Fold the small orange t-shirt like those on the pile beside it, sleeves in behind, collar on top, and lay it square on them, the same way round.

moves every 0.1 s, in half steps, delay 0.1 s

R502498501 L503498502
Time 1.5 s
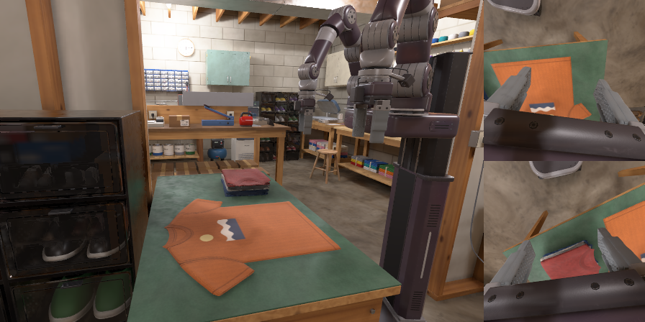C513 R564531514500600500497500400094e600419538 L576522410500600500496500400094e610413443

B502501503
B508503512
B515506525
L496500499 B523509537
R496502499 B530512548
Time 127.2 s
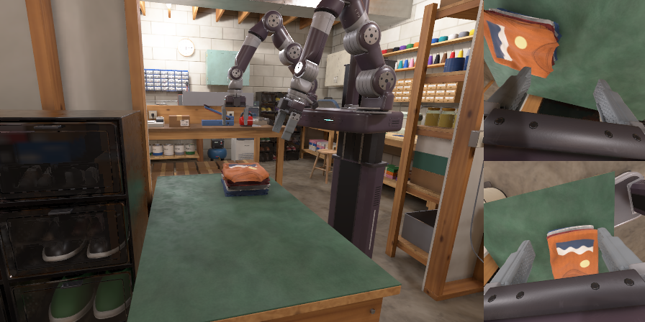C513 R492529565500600500598500522094e532415571 L534530486467594507519514403094e581412487

done
